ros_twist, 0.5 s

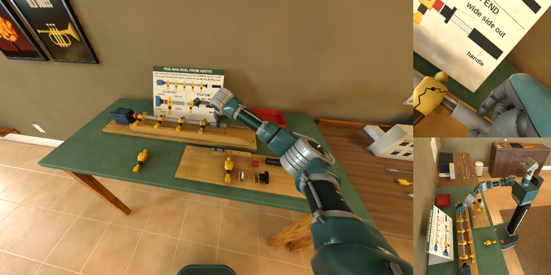R 710 -69 74, 0 0 -100, 98 -18 0, 9, tips 15 29 124, 16 63 126, 6 43 74, -10 40 66, -21 39 59. Base. Head 0 44. Camera 145 -9 529, 71 0 -70, 0 -100 -1

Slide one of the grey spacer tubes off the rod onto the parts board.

twist: {linear: {x: -0.039, y: -0.223, z: 0.000}, angular: {x: 0.00, y: 0.00, z: 0.00}}
gripper: {position: 0.000}
thumb: {thumb_x: 0.000, thumb_y: 0.020, thumb_z: -0.006}
index: {index_x: 0.003, index_y: -0.019, index_z: -0.008}
middle: {middle_x: 0.000, middle_y: 0.000, middle_z: -0.009}
ring: {ring_x: 0.000, ring_y: 0.000, ring_z: -0.009}
little: {little_x: 0.002, little_y: 0.002, little_z: -0.010}
cmd_vel: {linear: {x: 0.000, y: 0.000}, angular: {z: 0.000}}
head: {pan: 0.00, tilt: 0.00}
